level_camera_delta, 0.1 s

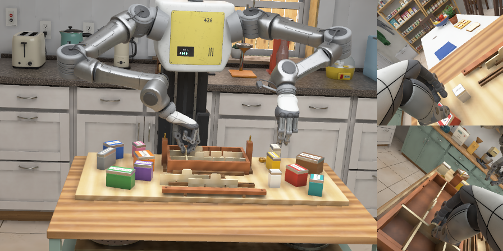R 24 637 1961, 7 100 -1, 99 -7 15, 0, tips 17 42 135, 26 59 136, 7 57 136, -11 46 60. L 335 554 1864, 1 100 -7, -5 7 100, 15, tips 16 -35 134, 25 -66 135, 7 -66 135, -11 -43 71. Base. Camera 715, 1 27 96, 100 -5 0

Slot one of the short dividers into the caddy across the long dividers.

R499500501500500500501t500500500i500501500m500501500r500499501 L488500493500500500501t500500500r500500500 B500500500
